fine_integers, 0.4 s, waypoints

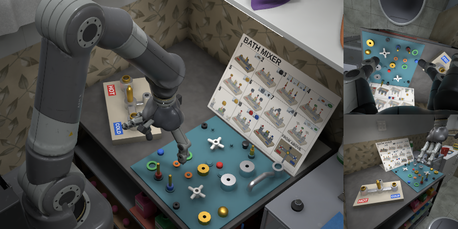R 431 52 218, -1 1 -100, -12 99 1, 104, tips 0 -69 176, 30 125 156, 0 58 178, -30 125 156. Base. Camera -219 -719 1343, 47 53 -71, 75 -66 0
43098,5202,21850,1894,-31243,-145,10377,0,-6944,17633,3034,12510,15647,0,5763,17795,-3035,12514,15644,0,0,0

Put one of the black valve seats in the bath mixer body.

42028,213,12275,2028,-31322,-129,7212,0,-5555,17583,3034,12503,15654,0,3802,16548,-3034,12505,15653,23,0,-11
